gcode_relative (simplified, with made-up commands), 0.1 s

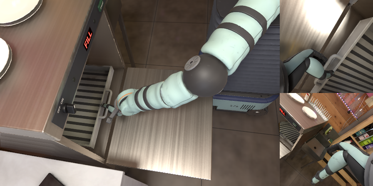R 403 43 1128, 0 0 -100, 100 0 0, 81, tips 13 -10 103, 18 89 104, 3 90 105. L 614 461 595, 93 -23 -30, 31 0 95, 20, tips 13 -23 104, 18 -56 105, 3 -56 105. Camera 331 734 1340, 18 -42 -89, -98 -17 -12

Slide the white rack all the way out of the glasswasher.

T2 G91 G1 X0.0 Y0.0 Z0.0 A0.0 B0.0 C0.0 S15.2
T2 M100 (thumb) 0.6 -4.9 -1.4
T2 M100 (index) 0.0 3.2 -1.0
T2 M100 (middle) 0.0 2.0 -0.5
